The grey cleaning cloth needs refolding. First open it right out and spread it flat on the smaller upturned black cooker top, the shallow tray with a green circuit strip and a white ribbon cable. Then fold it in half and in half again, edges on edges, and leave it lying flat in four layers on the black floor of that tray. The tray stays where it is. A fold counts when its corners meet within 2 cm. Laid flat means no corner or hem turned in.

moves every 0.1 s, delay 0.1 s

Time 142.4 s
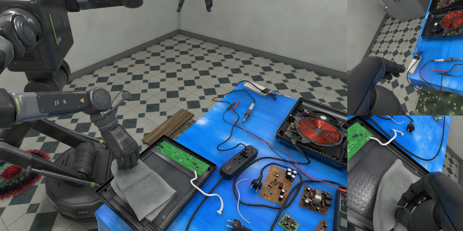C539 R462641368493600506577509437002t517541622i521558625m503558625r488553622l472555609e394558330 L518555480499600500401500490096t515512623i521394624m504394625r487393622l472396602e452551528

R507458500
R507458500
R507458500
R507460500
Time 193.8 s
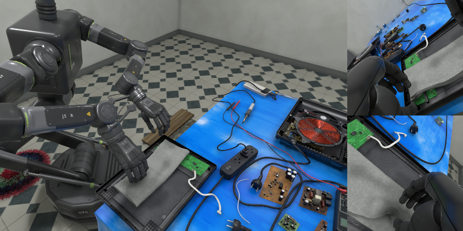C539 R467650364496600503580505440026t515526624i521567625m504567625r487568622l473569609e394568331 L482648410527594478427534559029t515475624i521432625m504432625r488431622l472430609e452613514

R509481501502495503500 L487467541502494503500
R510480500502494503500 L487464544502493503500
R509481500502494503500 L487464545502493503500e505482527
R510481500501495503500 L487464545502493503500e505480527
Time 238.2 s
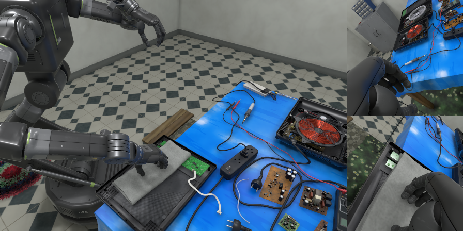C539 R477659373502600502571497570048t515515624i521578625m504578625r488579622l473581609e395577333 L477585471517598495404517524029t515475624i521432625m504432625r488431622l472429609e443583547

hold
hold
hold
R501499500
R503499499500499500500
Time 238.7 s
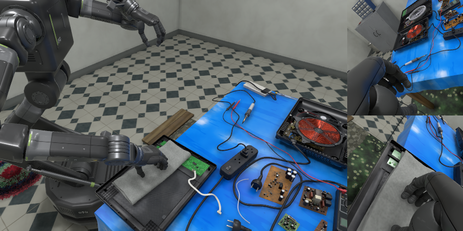C539 R477661373502600502571497571048t515516624i521579625m504578625r488579622l473581609e395578333 L477585471517598495404517524029t515475624i521432625m504432625r488431622l472429609e443583547

R504499498
R505499498500498500500
R504499498
R504499499
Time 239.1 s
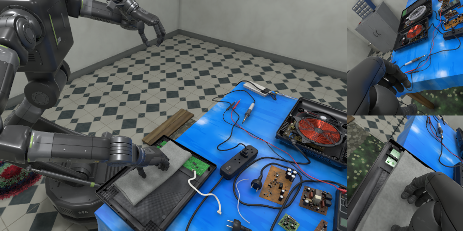C539 R479661372502600502570497572048t515515624i521578625m504578625r488579622l473581609e395580334 L477585471517598495404517524029t515475624i521432625m504432625r488431622l472429609e443583547

R502499499
hold
Rt500499500
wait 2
R504500498500498500500
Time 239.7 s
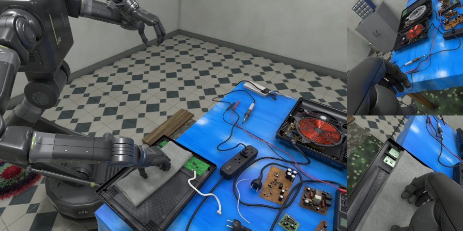C539 R479660372502600502569497572048t515515624i521578625m504578625r488579622l473581609e396581334 L477585471517598495404517524029t515475624i521432625m504432625r488431622l472429609e443583547

R508500495500497500500
R510499493500497500500
R510499493500497500500t499500500
R509499493500497499500
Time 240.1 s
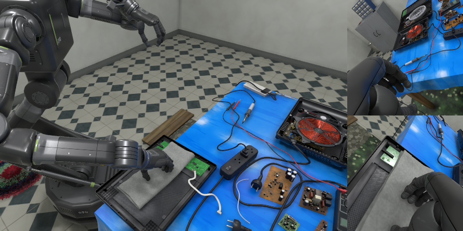C539 R482661369502600502567497574048t515515624i521578625m504578625r488579622l473581609e397583335 L477585471517598495404517524029t515475624i521432625m504432625r488431622l472429609e443583547

R508500493500497499500
R503499492
R499499493500499500500
R495499491
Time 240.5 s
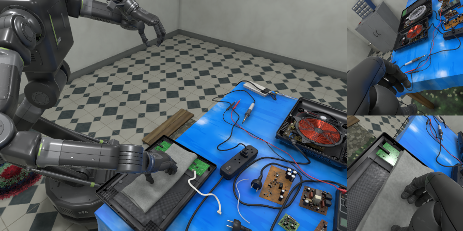C539 R485661367502600502565497576048t515515624i521578625m504578625r488579622l473581609e399586337 L477585471517598495404517524029t515475624i521432625m504432625r488431622l472429609e443583547

R494500492
hold
hold
R499499501t500499500
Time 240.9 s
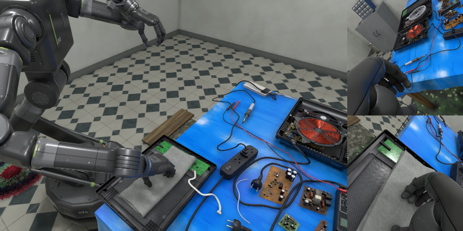C539 R483661364502600502564497576048t515515624i521579625m504578625r488579622l473581609e398585336 L477585471517598495404517524029t515475624i521432625m504432625r488431622l472429609e443583547

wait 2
R499495501499499501500t500505500i500495500m500495500r500495500l500495500
R500489502497499502500
R508483511495500504500t501503500i500499500m500499500r500494500l500494500
R517480521493500506500t501509498i500496499m500498499r500495500l500495500
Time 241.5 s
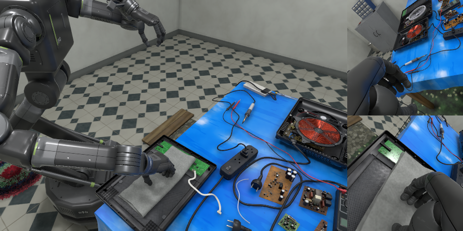C539 R483659364500600500564500577040t515519624i521574625m504574625r488575622l472576609e398584336 L477585471517598495404517524029t515475624i521432625m504432625r488431622l472429609e443583547

R525479531492500507500t501515497i500492499m500496499r500495500l500496500
R528481535491500507500t500499500i500499500m500499500r500502500l500502500e537513518
R530487537491500507500e542515524
R531495538492500507500
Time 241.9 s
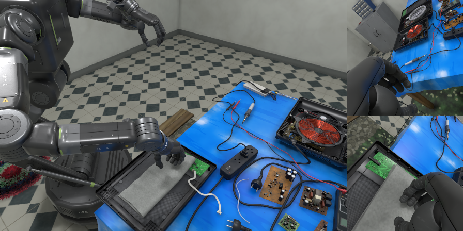C539 R492652375491599490563513576030t515526623i521571625m504572625r488572622l472574609e408587340 L477585471517598495404517524029t515475624i521432625m504432625r488431622l472429609e443583547

R532501540492500507500t500497501r500501500
R529503538492500506500
R520501526494500503500
hold
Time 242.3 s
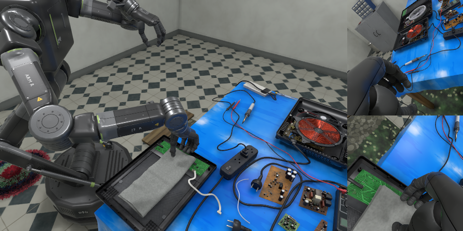C539 R504652388482596480561527574038t515520624i521573625m504574625r488574622l472576609e425593352 L478585471517598495404517524029t515475624i521432625m504432625r488431622l472429609e443583547

hold
R498499500
hold
R499501501502500498500
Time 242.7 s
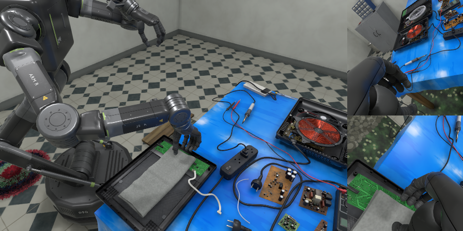C539 R505652389482596479561528574038t515521624i521574625m504574625r488574622l472576609e428594355 L477585471517598495404517524029t515475624i521432625m504432625r488431622l472429609e443583547

R497505501506500495500
R496509500509499493500
R496510499509499492500
R497509499507499494500
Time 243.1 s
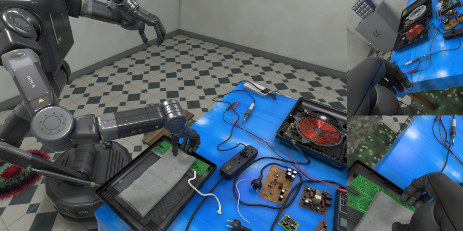C539 R504655390488598486562518576038t515521624i521574625m504574625r488574622l472576609e424595353 L477585471517598495404517524029t515475624i521432625m504432625r488431622l472429609e443583547

R498506500
R499504501
R499503502
R499503501
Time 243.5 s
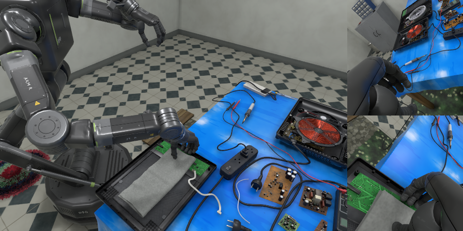C539 R504658390492599491562512577038t515521624i521574625m504574625r488574622l472576609e421596352 L477585471517598495404517524029t515475624i521432625m504432625r488431622l472429609e443583547

R499501501
hold
hold
R499498500t500503500i500498500m500498500r500497500l500496500
Rt500506500i500496500m500495500r500495500l500494500
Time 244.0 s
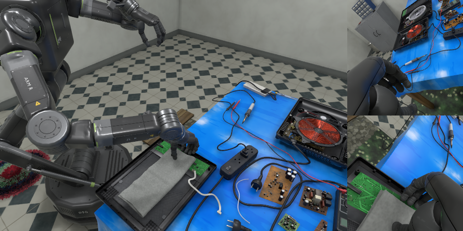C539 R504659390492599491562512577038t515521624i521573625m504574625r488574622l472576609e421597352 L477585471517598495404517524029t515475624i521432625m504432625r488431622l472429609e443583547

R498499499i500496500r500495500
R498499499t500505500i500496500m500495500r500495500l500495500
R498499499t500505500i500496500m500495500r500495500l500495500
R498498499t500505500i500496500m500495500r500495500l500495500
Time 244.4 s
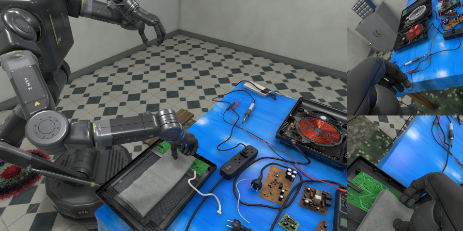C539 R503659389492599491562512577027t515526625i521569625m504568625r488568622l472569609e421597352 L477585471517598495404517524029t515475624i521432625m504432625r488431622l472429609e443583547

R497499499t500505500i500495500m500495500r500495500l500495500
Rt500505500i500495500m500495500r500495500l500495500
R498499499t500505500i500495500m500495500r500495500l500495500
Rt500506500i500495500m500495500r500495500l500495500
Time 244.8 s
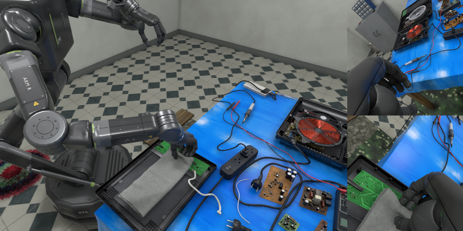C539 R503659389492599491562512577016t515531625i521563625m504562625r488561622l472562609e420597351 L477585471517598495404517524029t515475624i521432625m504432625r488431622l472429609e443583547

R498498499t500506499i500495500m500495500r500495500l500495500
Rt500507499i500495500m500495500r500495500l500495500
R498497500t500507499i500494500m500495500r500495500l501495500
R498497500i500494500m500494500r500495500l501495500
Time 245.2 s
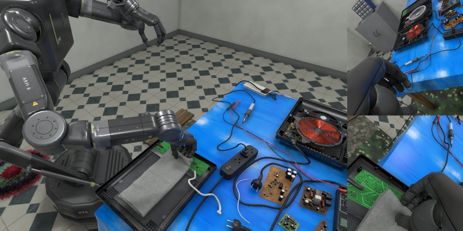C539 R503659388492599491562512577007t515536625i521558626m504556626r488555622l472556609e420596351 L477585471517598495404517524029t515475624i521432625m504432625r488431622l472429609e443583547

Rt500507499i500493499m500494499r500495500l500495500
R499497500t500503499i500492499m500493499r500495500l500495500
R499494500i500492498m500493499r500495500
R499491500t500506499m501496499
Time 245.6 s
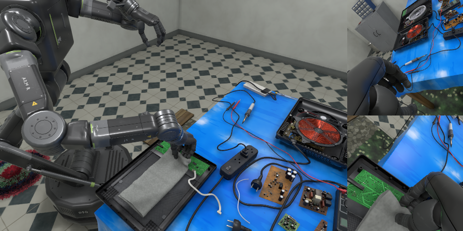C539 R502658388492599491562512577004t515535626i522554627m503552627r488549622l472550609e420596351 L477585471517598495404517524029t515475624i521432625m504432625r488431622l472429609e443583547

R497486499t501514497i499494498m501497498
R496482498t502521494i499492497m501496497
R497485498t502526491i498489496m500493496
hold
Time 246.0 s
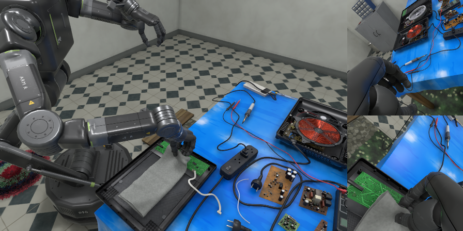C539 R502653387492599490562512577001t515536626i522552626m504552626r488547622l472549609e419594349 L477585471517598495404517524029t515475624i521432625m504432625r488431622l472429609e443583547

hold
hold
Ri500488495
hold
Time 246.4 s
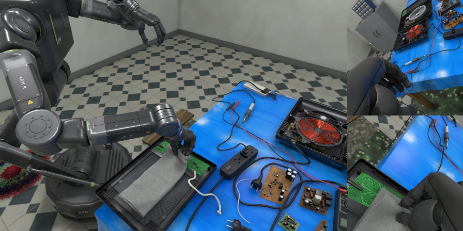C539 R502652387492599491562512577000t514537626i520552626m503551626r488547622l472549609e419594349 L478585471517598495404517524029t515475624i521432625m504432625r488431622l472429609e443583547

hold
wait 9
R500501502
R501504503501500499500
R502506504
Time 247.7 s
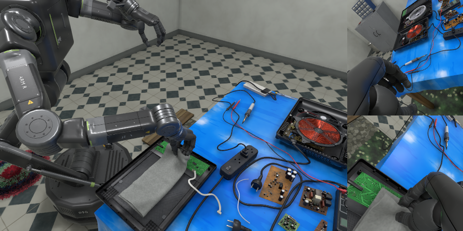C539 R502653387492599491562512577000t515538625i522552626m503551626r488547622l472549609e419594349 L477585471517598495404517524029t515475624i521432625m504432625r488431622l472429609e443583547

R502506504
R502506504
R502505504
R501503503501500499500
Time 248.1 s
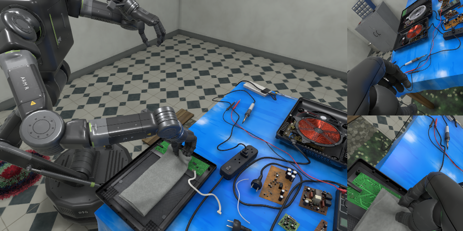C539 R503655388493599492563511577000t515538625i522552626m503551626r488547622l472549609e420595350 L477585471517598495404517524029t515475624i521432625m504432625r488431622l472429609e443583547

hold
hold
hold
hold
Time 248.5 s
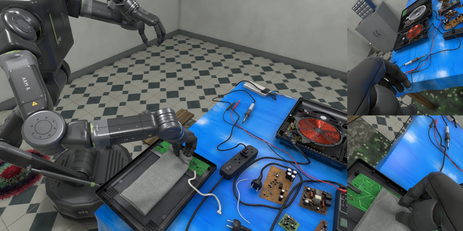C539 R503656389494600492563510577000t515538625i522552626m503551626r488547622l472549609e420596351 L477585471517598495404517524029t515475624i521432625m504432625r488431622l472429609e443583547

hold
R499499501499501500500t502519493i498491496m501496497r500503500l499502501
R499499501499501501500t501505497i499503499m501506499r499511501l498508501
R499498502t500488499i499516500m501514500r499519501l499520501
R500497502t500481500i499519500m501517500r500520500l500521500
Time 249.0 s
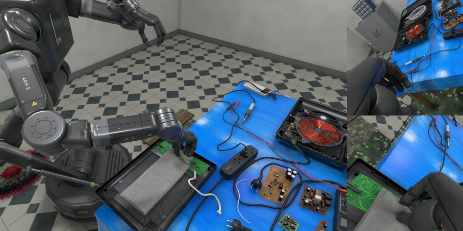C539 R503657389493599492563511577001t515539624i522555626m503555625r487553622l471554610e420596351 L477585471517598495404517524029t515475624i521432625m504432625r488431622l472429609e443583547

R500497502t500480500i499518499m501514499r501513499
R500496502t500490500i500509500m500510500r501509499l501507499
R500496502i500503500m500505500r500506499l501505499
R500496502499500500500r500504500
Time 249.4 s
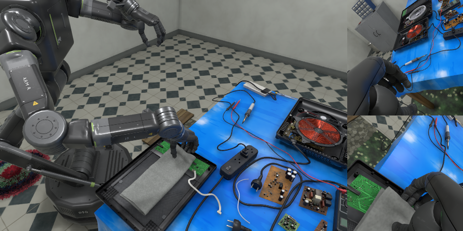C539 R504656390493599492563511577038t515520624i521574626m504572625r488571622l472573610e421596351 L477585471517598495404517524029t515475624i521432625m504432625r488431622l472429609e443583547

R500496502i500499500
R500496502499500501500
hold
hold
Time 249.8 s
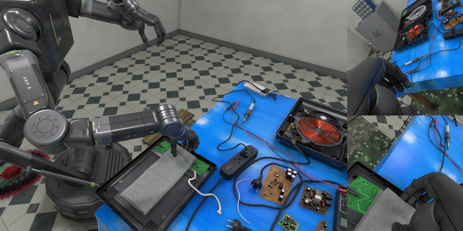C539 R504655390492599491563512577038t515520624i521573626m504573625r488574622l472576609e421596351 L477585471517598495404517524029t515475624i521432625m504432625r488431622l472429609e443583547

hold
R500502502499499500500
R501505503498499500500
R501506503
R500505502
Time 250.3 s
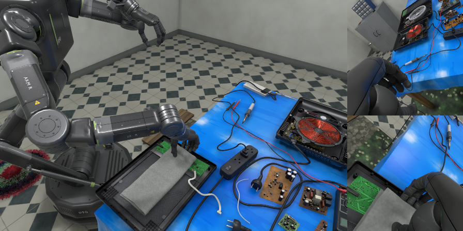C539 R504655390492599490563513577038t515520624i521573626m504573625r488574622l472576609e422596352 L477585471517598495404517524029t515475624i521432625m504432625r488431622l472429609e443583547

R500503500
R499503500
R499503500
R499503501
